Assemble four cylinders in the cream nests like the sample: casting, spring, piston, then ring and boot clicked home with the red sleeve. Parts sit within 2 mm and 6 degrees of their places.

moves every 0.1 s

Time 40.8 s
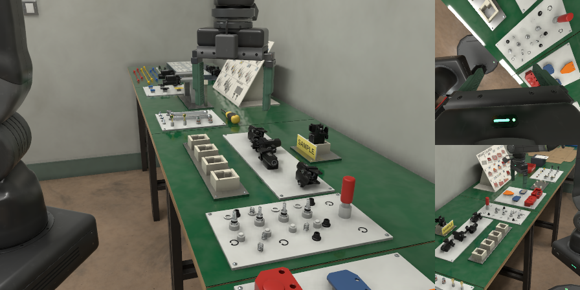C521 R507543410500600500595500468110e420453412

R499499500
R499497500
R499492501e500492500
R499484501e500483500
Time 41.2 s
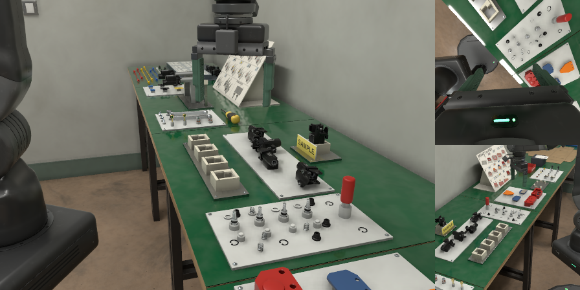C521 R507540410500600500595500468110e420452412

R499478500e500479500
R499474500e498479500
R499476500e499479500
R498478501e499479500
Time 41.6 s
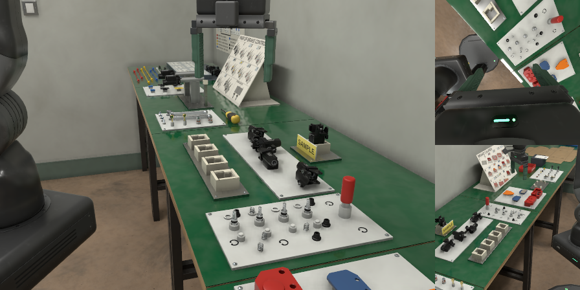C521 R507530410500600500595500468110e419443412

R499479501e500480500
R499480500e500480500
R499480500e500480500
R499480500e500480500
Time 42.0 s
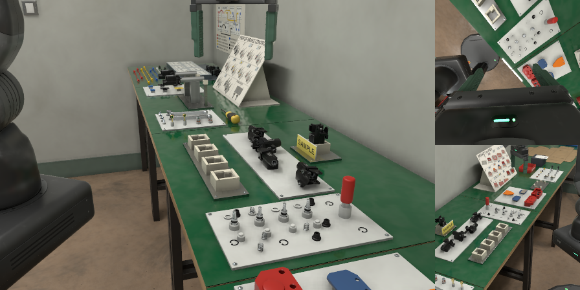C521 R507521410500600500595500468110e419434412

R499483501e501480500
R498490501e502484500
hold
R499500500
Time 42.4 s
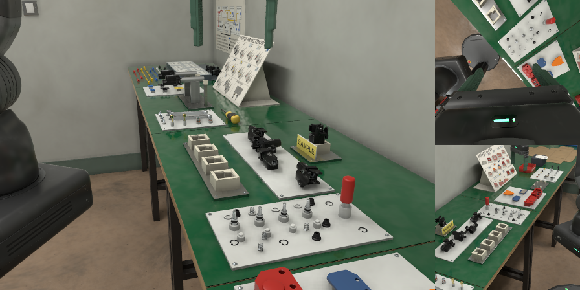C521 R507518410500600500595500468110e420427412

hold
hold
hold
B503501497
B513504488
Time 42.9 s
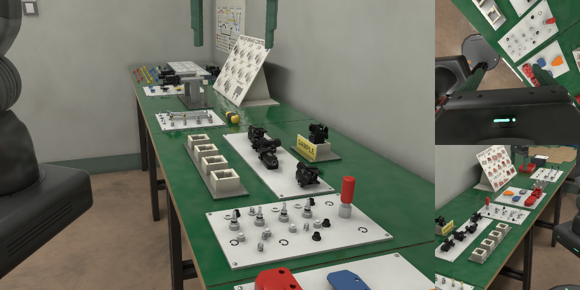C521 R507517410500600500595500468110e420427413

B527508475
B541512463
B550514454
B554514451
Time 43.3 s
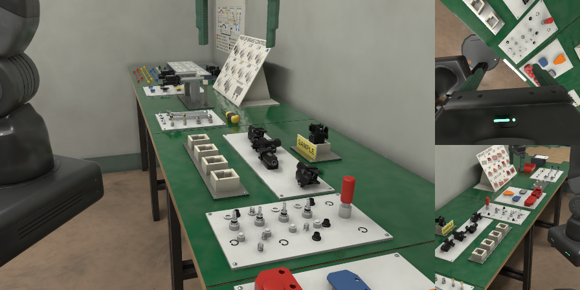C521 R509517415500600500591500458110e423427427

B552514452
B545512458
B533509468
B519506481
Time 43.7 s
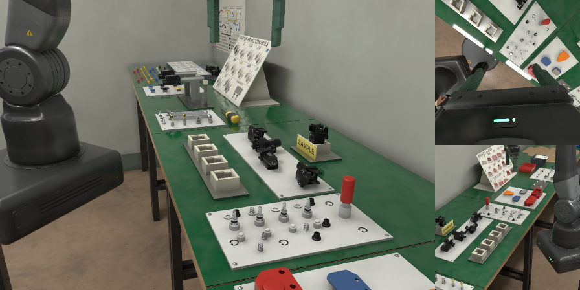C521 R513518421500600500585500447110e429427443

hold
hold
hold
hold
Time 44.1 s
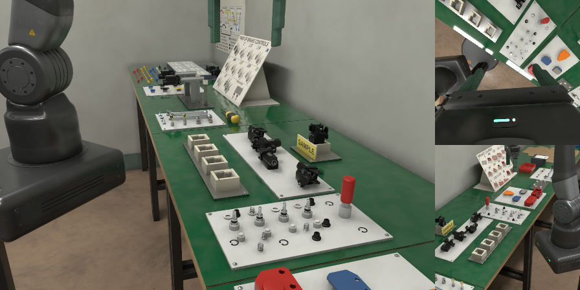C521 R513517420500600500584500446110e429427444

hold
hold
hold
R501499510501503498460
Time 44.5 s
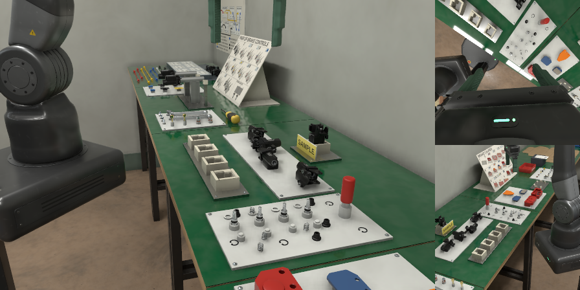C521 R513517420500600500584500446110e429427444

R503499522502506497460
R504499535503508495460
R507500544505511494460
R508499550507513493500
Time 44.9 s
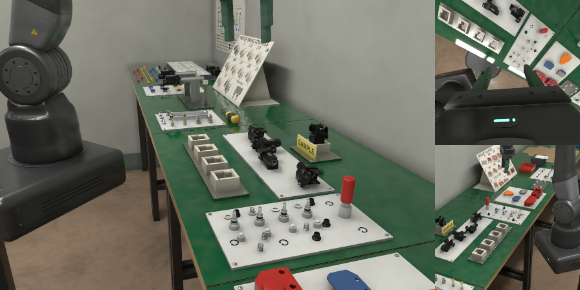C521 R515517434507600504576497435070e426427447

R509499551507514493500
R508499552507514493500
R508500552508513493500
R508500552509513494500
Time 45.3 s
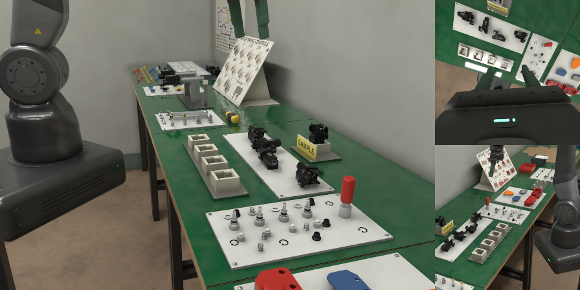C521 R520518457519597512561498421062e422426449

R509499552509513494500
R509499552509513494500
R509499552509513494500
R509500552510513495500
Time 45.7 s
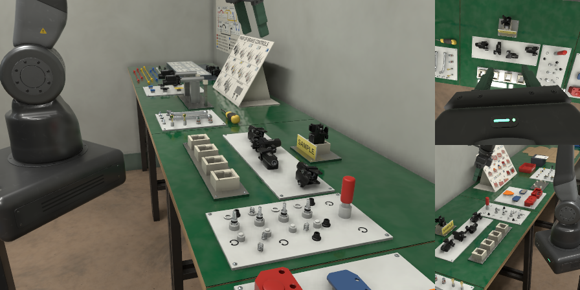C521 R524517480531593519544504410062e422426453

R508503550511512495500
R507515544510511495500
R506529535508509496500
R504541521
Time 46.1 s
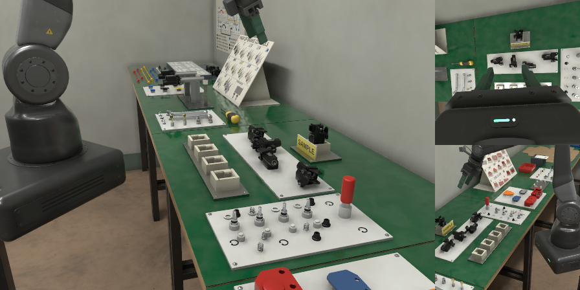C521 R528524499540588526529514405062e427428458

R501549507
R500552500
R499552499
R499551499
